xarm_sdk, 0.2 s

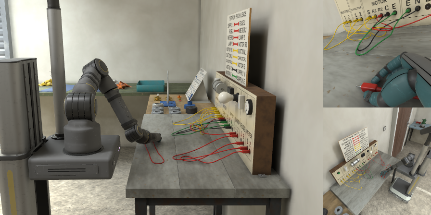R 311 393 9, -12 84 -53, 99 15 0, 8, tips 13 25 103, 13 53 104, 6 36 62. Base. Camera 329 -1147 499, 2 98 -21, 100 -2 0
arm.set_servo_cartesian([311.5, 393.1, 9.1, 180.0, -58.0, 98.4])
arm.set_gripper_position(80)
arm.move_thumb(13.4, 24.6, 103.4)
arm.move_index(13.4, 53.0, 104.4)
arm.move_middle(5.5, 36.4, 61.6)
base.move(0.0, 0.0, 0.0)

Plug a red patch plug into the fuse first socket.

arm.set_servo_cartesian([311.5, 393.4, 8.6, 180.0, -58.0, 98.4])
arm.set_gripper_position(169)
arm.move_thumb(12.6, 18.8, 104.5)
arm.move_index(12.4, 59.0, 105.4)
arm.move_middle(5.0, 36.5, 62.4)
base.move(0.0, 0.1, 0.0)
